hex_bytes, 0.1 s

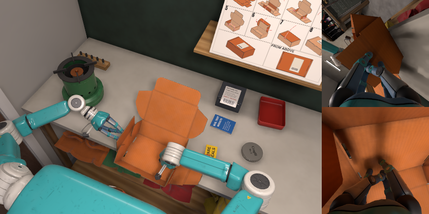R 41 1062 520, -7 93 35, -20 -36 91, 0, tips 0 22 111, 18 0 130, 0 25 131, -18 0 131. L -166 991 605, 79 47 -39, -48 87 8, 0, tips 0 -20 112, 18 0 130, 0 -23 130, -18 0 131. Base. Camera 1945, 1 80 60, 100 -1 0

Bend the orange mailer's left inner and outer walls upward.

7FD802803800800800FFF8008008007F38008008008008008008008007E77E48347DA7F1833FFF800800800800800800800800800800800800800800800
